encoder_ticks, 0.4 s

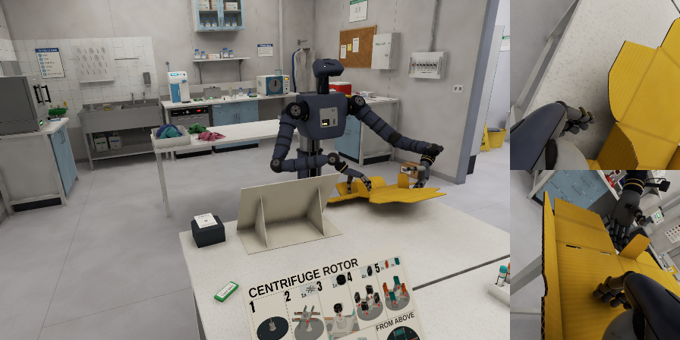R joints 21 29 -50 113 24 -52 -4, 470 -23 15, 32 5 -95, 51 83 21, 80, tips 14 0 124, 21 95 126, 4 95 125, -13 96 122, -28 96 107. L joints 39 32 -27 68 86 -74 64, 613 177 94, -16 -96 -23, -61 -8 79, 95, tips 15 8 124, 21 -103 125, 4 -102 126, -12 -103 122, -28 -101 104. Torso joints 723. Base. Camera 1778 -1068 726, -89 31 -34, 34 94 -5
2282,2382,1482,3336,2320,1455,2007,80,14,0,124,21,95,126,4,95,125,-13,96,122,-28,96,107,2496,2417,1737,2820,3024,1207,2776,95,15,8,124,21,-103,125,4,-102,126,-12,-103,122,-28,-101,104,723,0,0,2048

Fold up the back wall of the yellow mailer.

2281,2385,1479,3315,2332,1474,1998,82,15,-2,124,21,95,126,4,96,125,-13,97,122,-28,97,107,2506,2380,1724,2797,2992,1243,2863,96,15,11,123,21,-104,124,4,-104,125,-12,-105,122,-28,-102,103,723,0,0,2048
